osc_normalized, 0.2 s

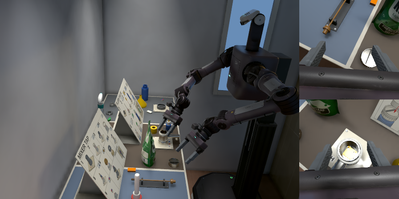R 530 165 90, 52 43 -74, 64 -77 0, 69. L 445 415 109, 66 26 -70, 37 -93 0, 90. Base. Camera 624 1434 860, 0 -91 -41, -100 -2 4

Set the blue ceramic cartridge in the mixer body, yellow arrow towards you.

[-0.045, -0.042, 0.133, 0.010, -0.002, -0.014, 0.22, 0.000, 0.000, 0.000, 0.000, 0.000, 0.000, -0.64, 0.000, 0.000, 0.000]
